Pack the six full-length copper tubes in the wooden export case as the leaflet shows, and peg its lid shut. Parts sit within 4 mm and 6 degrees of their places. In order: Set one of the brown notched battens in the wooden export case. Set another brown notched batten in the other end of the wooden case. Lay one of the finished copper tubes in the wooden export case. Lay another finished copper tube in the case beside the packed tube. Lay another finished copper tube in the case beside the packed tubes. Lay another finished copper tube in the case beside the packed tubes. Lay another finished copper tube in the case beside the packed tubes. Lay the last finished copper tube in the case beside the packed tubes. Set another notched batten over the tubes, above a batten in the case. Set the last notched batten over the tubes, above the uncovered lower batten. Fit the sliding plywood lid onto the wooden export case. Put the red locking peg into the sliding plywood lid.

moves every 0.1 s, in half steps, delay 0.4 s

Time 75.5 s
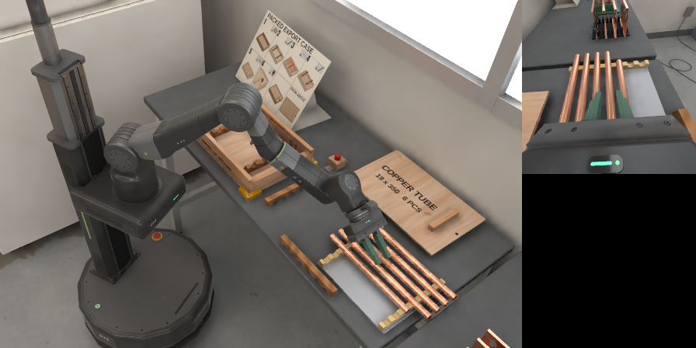C545 R592789455548558434419500442026e491707518

R503524492
R500516494
R498508498
hold
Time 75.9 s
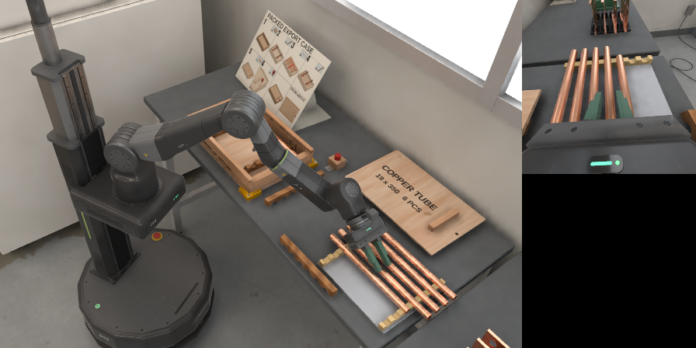C545 R594795453548558434419500442026e494711517

hold
R498498500500500500475
hold
hold
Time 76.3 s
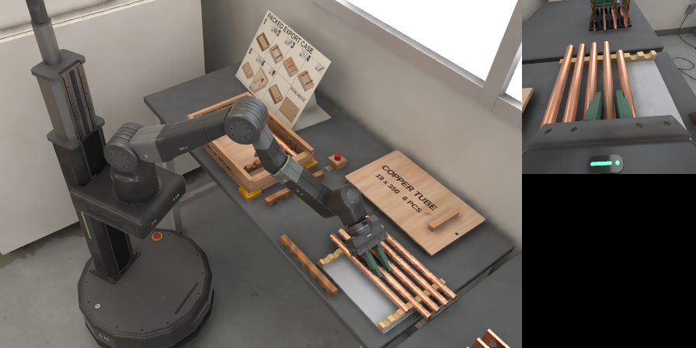C545 R594799452548558434419500442025e495714515

hold
hold
hold
hold
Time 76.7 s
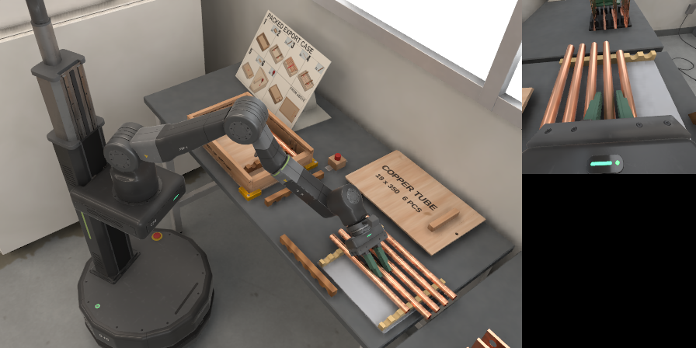C545 R594799452547558434419500442024e495714515

hold
R498482500
R496464504
R482444525500500498500
R466440549502500496500
R450450570502500496500
R441472583504502496500
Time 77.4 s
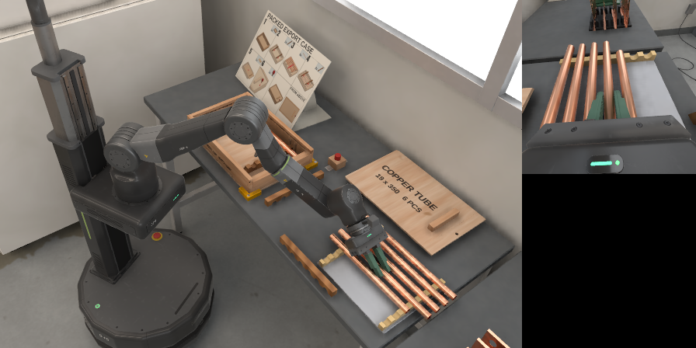C545 R594798452547558434419500442019e495714515

R436486589504502494500
R436492591504500494500
R436496591504500494500
R436496591504500494500
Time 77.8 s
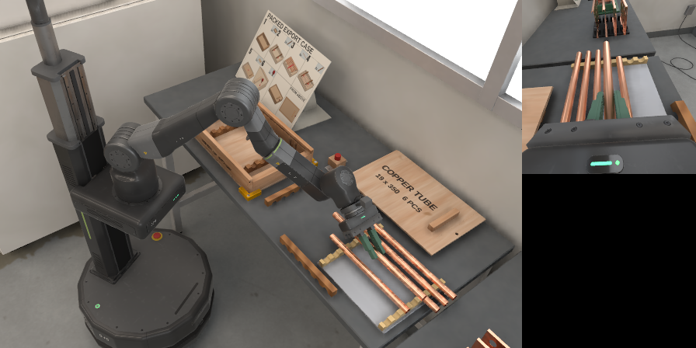C545 R588787461549558434419502442019e488701521

R434496591504500494500
R434496591504500494500
R436496591504500496500
R436496591504500496500
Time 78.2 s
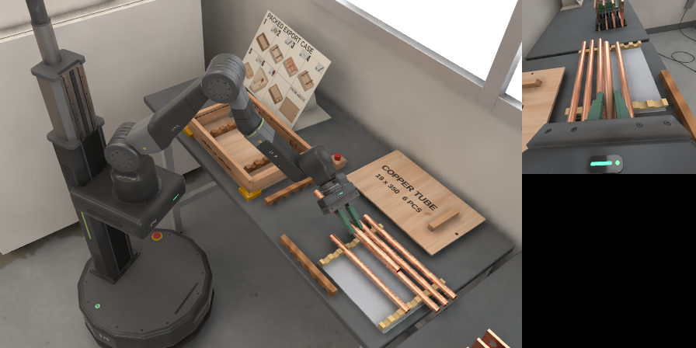C545 R575785481551557436419507442019e479689529

R436496591504500494500
R436496591504500494500
R436496591504502494500
R436496591504502494500
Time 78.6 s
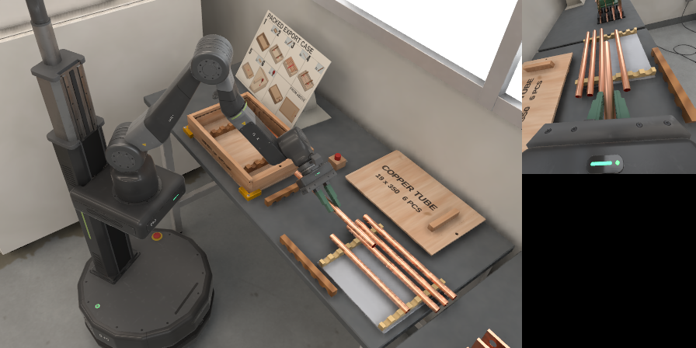C545 R561784501553557437419512442019e471681539

R436496591504500494500
R434494591504500494500
R434494591504500496500
R436496591504500496500
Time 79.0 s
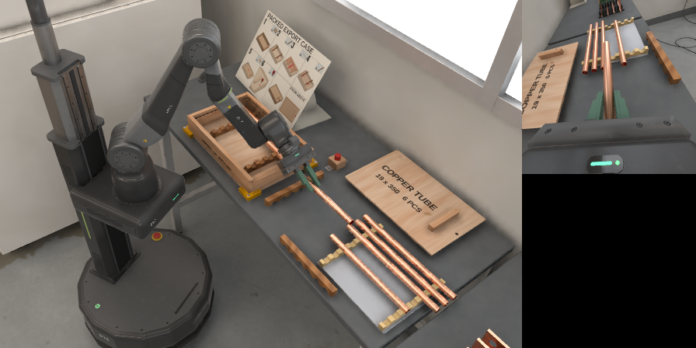C545 R546783523556556439420518443019e462675552

R436498591504500494500
R436496591504500494500
R436494591504500494500
R436496591504502494500
